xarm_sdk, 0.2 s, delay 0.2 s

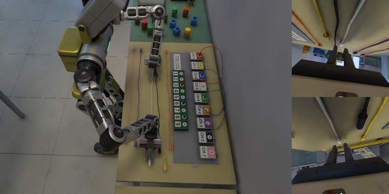R 371 -445 36, 5 -74 -67, 100 6 0, 22. L 328 243 37, -4 74 -67, -100 -6 0, 21. Base. Camera 381 -786 1205, -5 52 -85, 99 11 0
right.set_servo_cartesian([370.5, -444.8, 36.1, -179.9, 47.8, 93.6])
right.set_gripper_position(166)
left.set_servo_cartesian([327.6, 243.5, 36.8, -179.8, 48.2, -86.6])
left.set_gripper_position(159)
base.move(0.0, 0.0, 0.0)

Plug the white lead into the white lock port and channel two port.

right.set_servo_cartesian([370.7, -449.7, 17.4, -180.0, 47.8, 93.6])
left.set_servo_cartesian([327.0, 247.6, 18.0, -179.8, 48.2, -86.7])
base.move(-0.1, 0.1, 0.0)
